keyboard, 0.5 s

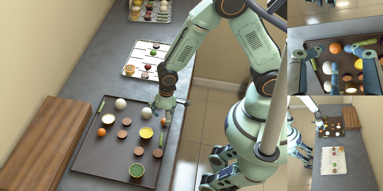R 82 1008 821, 1 100 0, -78 0 -63, 53, tips 0 -35 147, 30 17 146, -30 17 146. Base. Camera 1067, -1 73 68, 100 1 0

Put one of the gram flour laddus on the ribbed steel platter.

> f14 x10 thumb 0 6 0 index -4 -2 0 middle 4 -2 0
